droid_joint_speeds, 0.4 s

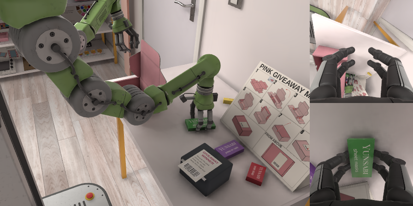R joints -10 23 19 61 133 130 70, 587 -107 756, 0 0 -100, 30 95 0, 52, tips 19 -34 146, 18 34 146, -18 34 146, -18 -34 146. L joints 37 -3 68 53 87 -151 -123, 499 394 890, 24 -29 -93, 92 37 12, 31, tips 18 24 146, 18 -23 147, -18 -24 146, -18 24 146. Torso joints 638. Base. Camera 47 -761 1434, 37 73 -58, 89 -45 2

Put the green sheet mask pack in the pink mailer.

[-0.01, -0.20, 0.41, 0.10, -0.41, 0.57, -0.41, 0.70, 0.000, 0.000, 0.000, 0.000, 0.000, 0.000, 0.000, 0.000, 0.000, 0.000, 0.000, 0.000, 0.00, -0.01, 0.01, 0.00, 0.00, 0.00, 0.00, 0.75, 0.000, 0.000, 0.000, 0.000, 0.000, 0.000, 0.000, 0.000, 0.000, 0.000, 0.000, 0.000, 0.000, 0.000, 0.000, 0.000]
